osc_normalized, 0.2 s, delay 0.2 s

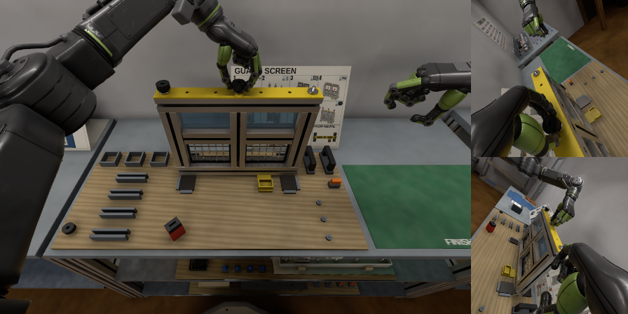R 464 -341 343, 12 32 -94, 32 88 35, 25, tips 16 19 106, 17 75 108, 6 44 74, -10 40 66, -22 39 59. L 569 -10 353, -1 0 -100, 2 100 0, 24, tips 15 -27 124, 24 -66 125, 6 -66 125, -10 -43 56, -22 -42 51. Base. Head 0 49. Camera 103 -3 625, 66 0 -75, 0 -100 0

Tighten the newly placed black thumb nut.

[-0.001, 0.000, 0.001, 0.000, 0.000, 0.000, 0.48, 0.000, 0.000, 0.000, 0.000, 0.000, 0.000, 0.000, 0.000, 0.000, 0.000, 0.000, 0.000, 0.000, 0.000, 0.000, -0.001, -0.001, -0.001, -0.003, 0.004, -0.008, 0.39, 0.006, 0.042, 0.006, 0.004, -0.035, 0.003, 0.000, -0.035, 0.004, 0.000, 0.000, 0.000, 0.000, 0.000, 0.000, 0.000, 0.000, 0.000, 0.000, 0.000]
